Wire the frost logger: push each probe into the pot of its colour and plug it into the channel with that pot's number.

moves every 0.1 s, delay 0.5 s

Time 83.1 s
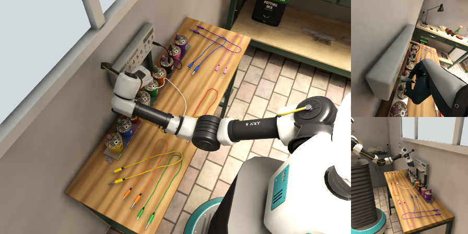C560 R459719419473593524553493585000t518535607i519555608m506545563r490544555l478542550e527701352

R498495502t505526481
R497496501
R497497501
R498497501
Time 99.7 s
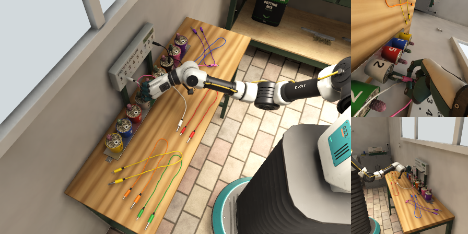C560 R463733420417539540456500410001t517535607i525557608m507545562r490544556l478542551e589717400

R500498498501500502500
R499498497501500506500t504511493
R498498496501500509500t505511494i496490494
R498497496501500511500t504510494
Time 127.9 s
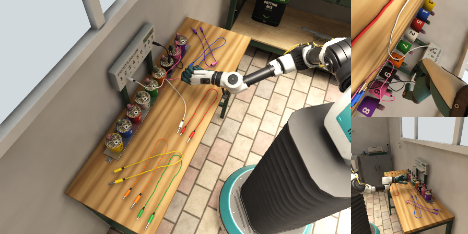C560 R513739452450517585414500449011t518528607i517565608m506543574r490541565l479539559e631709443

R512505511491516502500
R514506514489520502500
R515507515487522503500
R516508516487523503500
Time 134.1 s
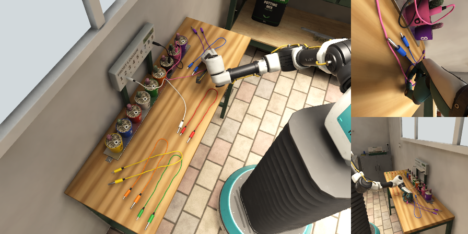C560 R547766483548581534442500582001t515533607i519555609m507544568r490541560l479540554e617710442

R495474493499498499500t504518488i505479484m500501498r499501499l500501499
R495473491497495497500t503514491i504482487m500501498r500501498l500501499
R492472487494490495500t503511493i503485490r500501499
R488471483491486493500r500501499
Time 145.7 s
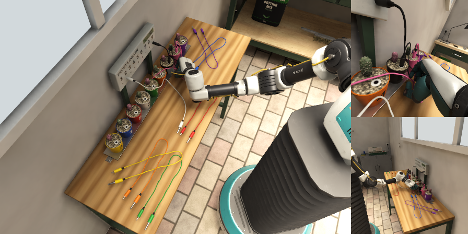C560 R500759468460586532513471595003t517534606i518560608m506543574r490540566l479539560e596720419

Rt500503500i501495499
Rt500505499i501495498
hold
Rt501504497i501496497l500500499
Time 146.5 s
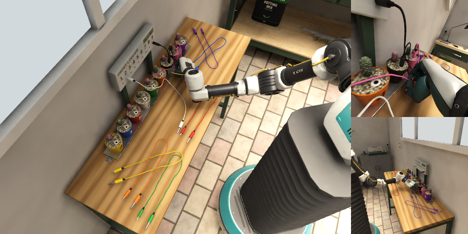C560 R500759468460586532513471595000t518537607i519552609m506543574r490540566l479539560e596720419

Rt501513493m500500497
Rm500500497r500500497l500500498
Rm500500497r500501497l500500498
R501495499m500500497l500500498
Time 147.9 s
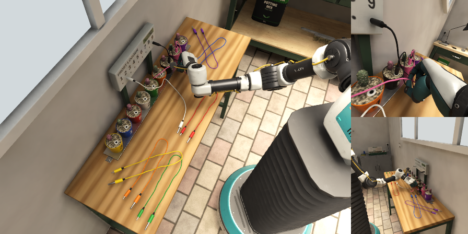C560 R503748468460586532513471595000t519538606i519550608m506545563r490542556l478541551e600718426

hold
R501499499
R501497499
R502495499
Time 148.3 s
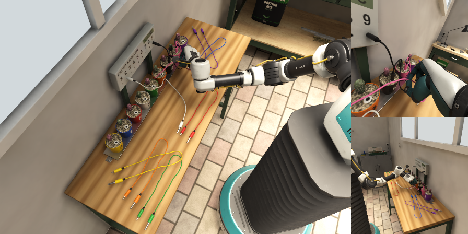C560 R505743469460586532513471595000t519538606i519550608m506545563r490543556l478542551e601717428

R503493500
R503493500
R502492499
R502492499
R502493499
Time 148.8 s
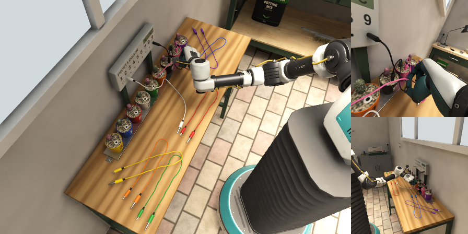C560 R505742469460586533513470595000t519538606i519550608m506545563r490543556l478542551e601717428

R503493499
R503493499
R502493500
R502493500
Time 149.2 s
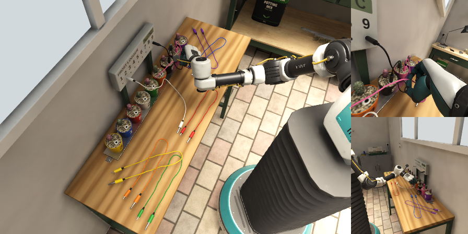C560 R506740469460586533513470595000t519538606i519550608m506545563r490543556l478542551e602717429

R503492500
R503492499
R502493499
R502493499
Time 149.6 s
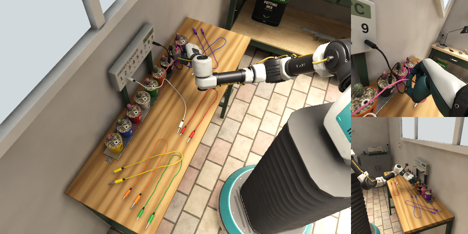C560 R506738469460586533513470595000t519538606i519550608m506545563r490543556l478542551e602716431

R503493499
R503492499
R502492500
R502493500
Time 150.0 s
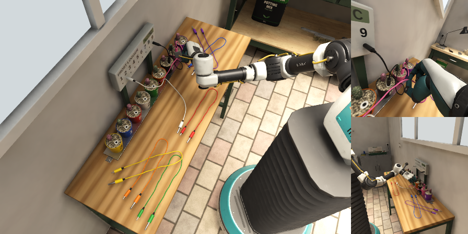C560 R507735469460586533513470595000t519538606i519550608m506545563r490543556l478542551e603715433

R503493499
R503493499
R503493499
R502493499
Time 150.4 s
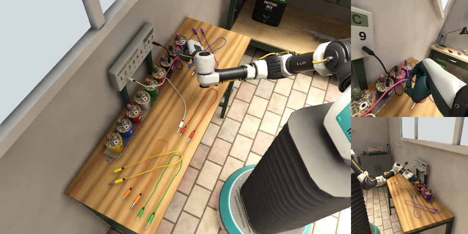C560 R508733469460586533513470595000t519538606i519550608m506545563r490543556l478542551e604714434

R502493499
R502493499
R503493499
R503493499
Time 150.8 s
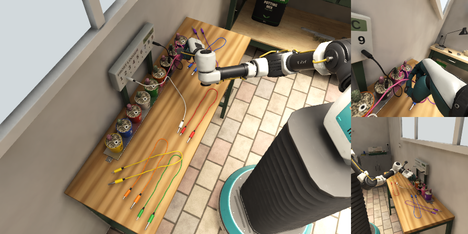C560 R509731470460586533513470595000t519538606i519550608m506545563r490543556l478542551e604713436

R502492499
R502493499
R503493499
R503493499
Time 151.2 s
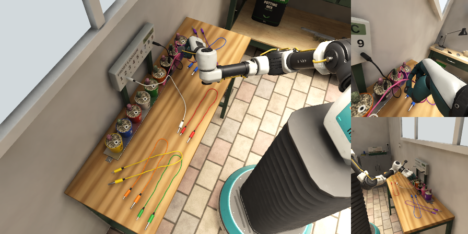C560 R510729470460586533513470595000t519538606i519550608m506545563r490543556l478542551e605711438

R503493499
R503493499
R503493499
R502493498
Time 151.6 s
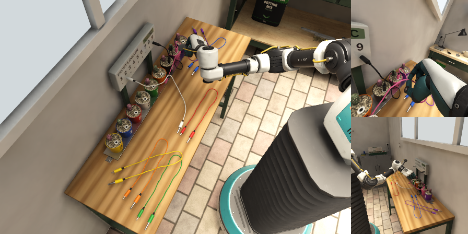C560 R511726470460586533513470595000t519538606i519550608m506545563r490543556l478542551e605710440

R502493499
R502493499
R503493499
R503493498
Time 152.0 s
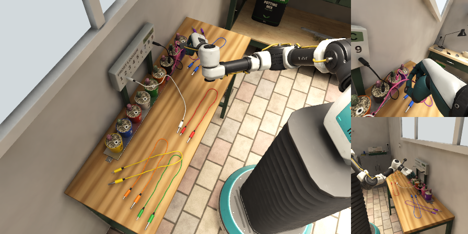C560 R512724470460586533513470595000t519538606i519550608m506545563r490543556l478542551e606708442

R503493499
R503493499
R503493498
R503493498
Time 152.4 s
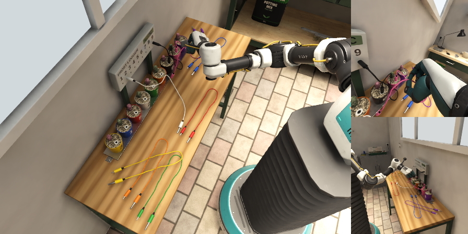C560 R513722470460586533513470595000t519538606i519550608m506545563r490543556l478542551e606706444

R502493499
R502493499
R503493499
R502494498
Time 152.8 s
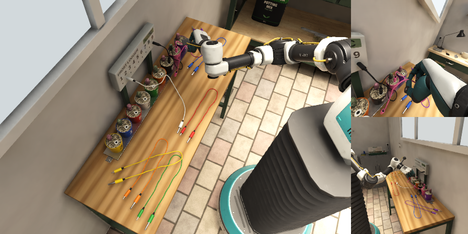C560 R514719470460586533513470595000t519538606i519550608m506545563r490543556l478542551e607704446

hold
hold
R500499499
hold
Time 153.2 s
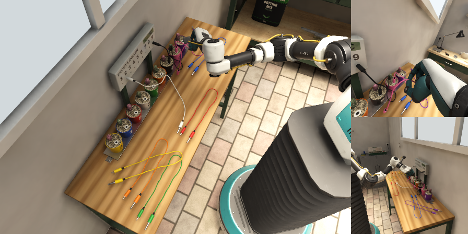C560 R515717470460586533513470595000t519538606i519550608m506545563r490543556l478542551e608701449

hold
hold
hold
R499499498
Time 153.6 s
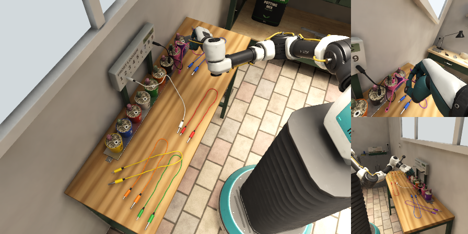C560 R516716469460586533513470595000t519538606i519550608m506545563r490543556l478542551e608701449

hold
hold
hold
hold
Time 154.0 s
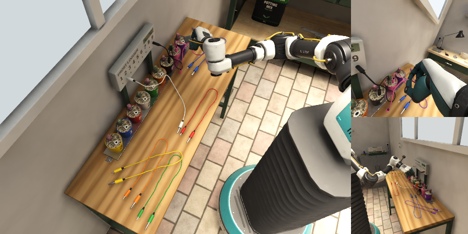C560 R516716470460586533513470595000t519538606i519550608m506545563r490543556l478542551e608701450

hold
hold
R500498497
R500495490
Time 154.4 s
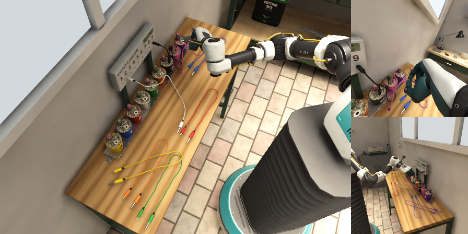C560 R516716469460586533513470595000t519538606i519550608m506545563r490543556l478542551e608702449

R500492482
R501496478498502501500
R503501478496505501500
R506508480494507502500
R509514482492508502500
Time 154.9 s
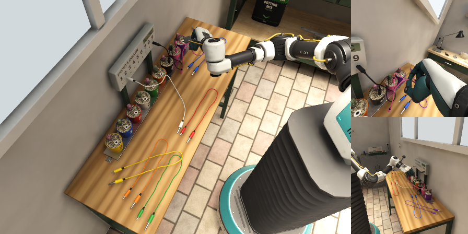C560 R516716468460586533513470595000t519538606i519550608m506545563r490543556l478542551e607703448

R511518485492508502500
R513519486492508502500
R515521487493508502500
R515523487494507502500
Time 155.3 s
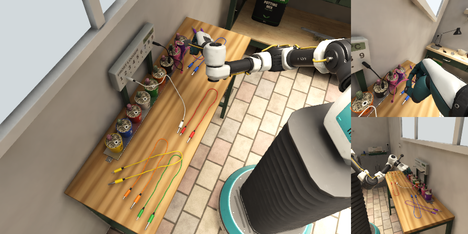C560 R517717459460587530519475595000t519538606i519550608m506545563r490543556l478542551e604711438

R516524487494506502500
R517525487494506501500
R517524488495506501500
R516525488496505501500
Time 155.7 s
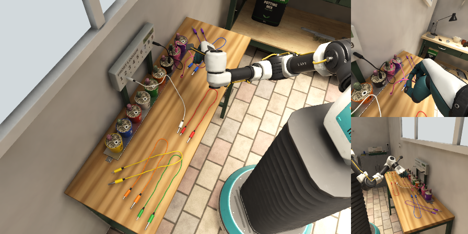C560 R522725454461588525531487594000t519538606i519550608m506545563r490543556l478542551e606716432

R516525488496504501500
R516525489497502501500
R516526490
R516526491500501500500
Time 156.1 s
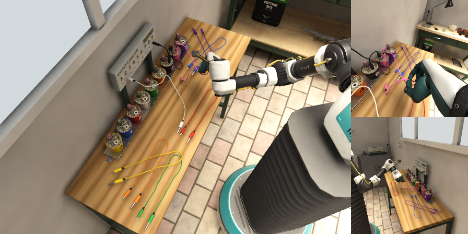C560 R529736449461589521540496592000t519538606i519550608m506545563r490543556l478542551e612720428

R516526490
R514525491500500500500
R513524492
R511519493
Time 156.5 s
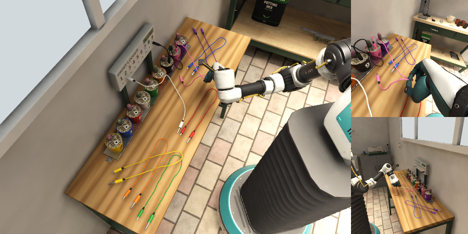C560 R536748444460590519543500590000t519538606i519550608m506545563r490543556l478542551e621723423

R507510495
R503503497
hold
hold
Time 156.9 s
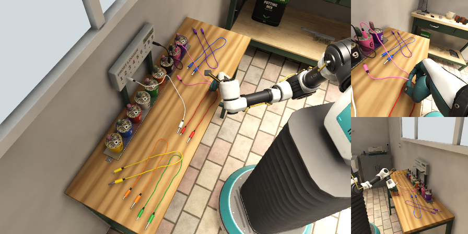C560 R542759441460590519544500590000t519538606i519550608m506545563r490543556l478542551e629726417

hold
Rt500508495i501495495m500500502r499499502l501499501
Rt499498499i499506499m500499507r500498506l501498505
Rt499491500i498514500r500499506l501498507
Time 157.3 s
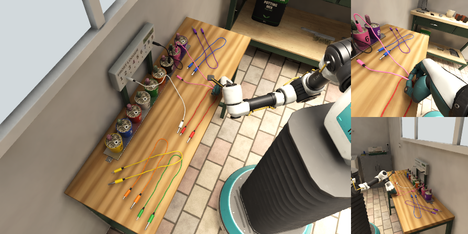C560 R544762440460590519544500590000t519538606i519550608m506545563r490543556l478542551e631727415

Rt499489502i498514501m500499508r500499504l500499506
Rt500491502i499511501r500500502
Rt500497500i500503500r500500502l500500502
Rm500500502r500500502
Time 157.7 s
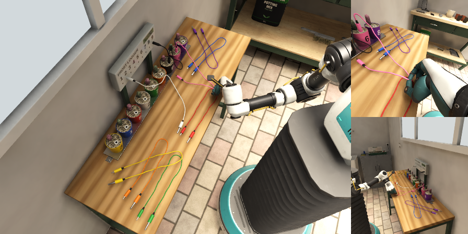C560 R544762440460590519544500590000t518539605i519552607m506544565r490542558l478540552e631727415

Ri500499500r500500502l501500501
hold
Rr500499501
Rr500499501
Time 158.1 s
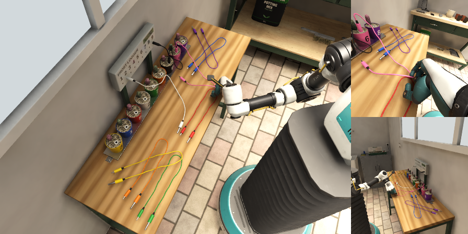C560 R544762440460590519544500590012t517528607i518566608m506543573r490542563l478539559e631727415

hold
Rr500499501
R500499501
R501499506
R502497511
R501492512
R498485512
R493478509
R486475506
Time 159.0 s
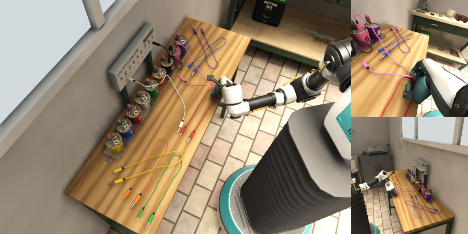C560 R544762441460590519544500590011t517528606i518566608m506543574r490540566l479539559e631726417

R475480500500502500500
R465490494500503500500
R455502488500504500500
R450510483500505500500
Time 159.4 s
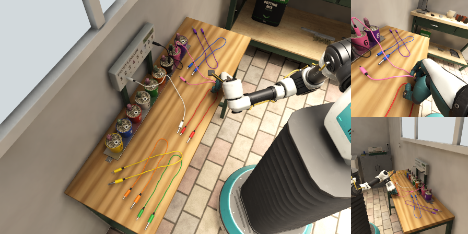C560 R544758446460590519544500590011t517528606i518566608m506543574r490540566l479539559e630722425

R451512482500504500500
R458511484500503500500
R468508488500503500500
R478504492
